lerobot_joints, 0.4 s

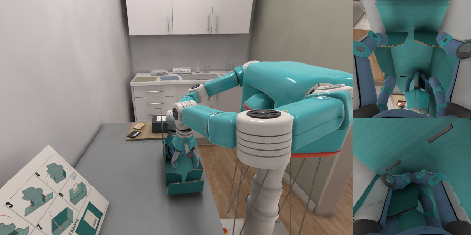R joints 67 18 -70 74 65 -83 -38, 483 -40 820, 6 0 -100, -25 97 -1, 1, tips 0 -7 123, 8 0 122, 0 7 124, -7 0 123. L joints 80 53 -79 107 -89 71 120, 442 151 941, 2 -16 -99, 64 76 -11, 89, tips 0 52 124, 51 0 124, 0 -51 124, -51 0 124. Torso joints 462. Base. Camera 477 745 1374, -2 -92 -40, -100 2 -1
{"right_j1.pos": 67.0, "right_j2.pos": 18.2, "right_j3.pos": -70.0, "right_j4.pos": 73.9, "right_j5.pos": 64.9, "right_j6.pos": -83.2, "right_j7.pos": -37.7, "right_grip.pos": 1, "right_thumb_x.pos": 0.0, "right_thumb_y.pos": -6.6, "right_thumb_z.pos": 122.8, "right_index_x.pos": 7.6, "right_index_y.pos": 0.0, "right_index_z.pos": 122.0, "right_middle_x.pos": 0.0, "right_middle_y.pos": 7.4, "right_middle_z.pos": 123.7, "right_ring_x.pos": -7.2, "right_ring_y.pos": 0.0, "right_ring_z.pos": 122.6, "left_j1.pos": 80.4, "left_j2.pos": 53.1, "left_j3.pos": -79.3, "left_j4.pos": 106.5, "left_j5.pos": -88.9, "left_j6.pos": 71.2, "left_j7.pos": 119.7, "left_grip.pos": 71, "left_thumb_x.pos": 0.0, "left_thumb_y.pos": 51.8, "left_thumb_z.pos": 123.5, "left_index_x.pos": 50.7, "left_index_y.pos": 0.0, "left_index_z.pos": 123.7, "left_middle_x.pos": 0.0, "left_middle_y.pos": -50.9, "left_middle_z.pos": 123.8, "left_ring_x.pos": -50.7, "left_ring_y.pos": 0.0, "left_ring_z.pos": 123.7, "t1.pos": 462.3, "forward.pos": 0.0, "left.pos": 0.0, "turn_left.pos": 0.0}

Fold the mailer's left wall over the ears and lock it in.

{"right_j1.pos": 66.6, "right_j2.pos": 17.9, "right_j3.pos": -70.1, "right_j4.pos": 72.9, "right_j5.pos": 65.2, "right_j6.pos": -82.8, "right_j7.pos": -38.5, "right_grip.pos": 0, "right_thumb_x.pos": -1.0, "right_thumb_y.pos": 8.6, "right_thumb_z.pos": 113.6, "right_index_x.pos": -13.3, "right_index_y.pos": 1.0, "right_index_z.pos": 107.1, "right_middle_x.pos": -2.0, "right_middle_y.pos": -18.5, "right_middle_z.pos": 103.8, "right_ring_x.pos": 16.6, "right_ring_y.pos": 1.0, "right_ring_z.pos": 106.7, "left_j1.pos": 72.8, "left_j2.pos": 70.1, "left_j3.pos": -76.2, "left_j4.pos": 110.0, "left_j5.pos": -84.1, "left_j6.pos": 67.3, "left_j7.pos": 104.1, "left_grip.pos": 83, "left_thumb_x.pos": 0.0, "left_thumb_y.pos": 59.5, "left_thumb_z.pos": 123.3, "left_index_x.pos": 59.4, "left_index_y.pos": 0.0, "left_index_z.pos": 123.3, "left_middle_x.pos": 0.0, "left_middle_y.pos": -59.4, "left_middle_z.pos": 123.4, "left_ring_x.pos": -59.5, "left_ring_y.pos": 0.0, "left_ring_z.pos": 123.4, "t1.pos": 462.0, "forward.pos": 0.0, "left.pos": 0.0, "turn_left.pos": 0.0}
